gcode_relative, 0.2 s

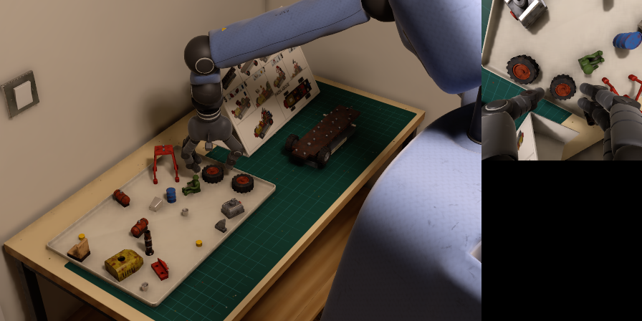R 904 -200 61, 15 -14 -98, 67 74 0, 62, tips 0 -43 176, 15 42 178, -15 41 177. Base. Camera -299 648 1151, 63 -50 -59, -62 -78 -1

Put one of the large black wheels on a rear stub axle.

G91 G1 X1.2 Y-0.9 Z-3.8 A0.0 B0.0 C0.0 S62.1
